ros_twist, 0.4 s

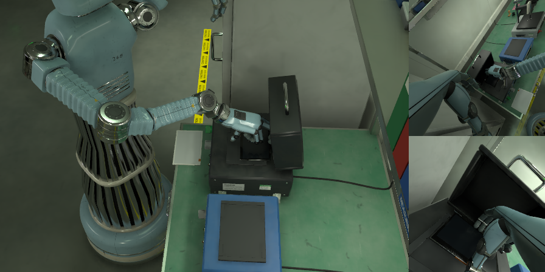R 536 267 935, 4 4 -100, 71 70 6, 108, tips 14 15 123, 25 141 127, 6 141 127, -10 63 71, -20 61 63. L 269 258 1332, -40 -15 -91, -85 -31 42, 108, tips 16 -23 126, 25 -155 127, 6 -155 127, -11 -156 122, -28 -156 103. Camera 1215 -524 2115, -51 43 -75, 66 75 -2

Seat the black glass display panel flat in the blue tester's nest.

right_twist: {linear: {x: -0.009, y: -0.007, z: -0.003}, angular: {x: -0.01, y: 0.01, z: 0.00}}
right_gripper: {position: 0.108}
right_thumb: {thumb_x: 0.000, thumb_y: -0.003, thumb_z: 0.000}
right_index: {index_x: 0.000, index_y: 0.000, index_z: 0.000}
right_middle: {middle_x: 0.002, middle_y: 0.000, middle_z: -0.001}
right_ring: {ring_x: 0.000, ring_y: 0.000, ring_z: 0.000}
right_little: {little_x: 0.000, little_y: 0.000, little_z: 0.000}
left_twist: {linear: {x: 0.000, y: 0.000, z: 0.000}, angular: {x: 0.00, y: 0.00, z: 0.00}}
left_gripper: {position: 0.108}
left_thumb: {thumb_x: 0.000, thumb_y: 0.000, thumb_z: 0.000}
left_index: {index_x: 0.000, index_y: 0.000, index_z: 0.000}
left_middle: {middle_x: 0.000, middle_y: 0.000, middle_z: 0.000}
left_ring: {ring_x: 0.000, ring_y: 0.000, ring_z: 0.000}
left_little: {little_x: 0.000, little_y: 0.000, little_z: 0.000}
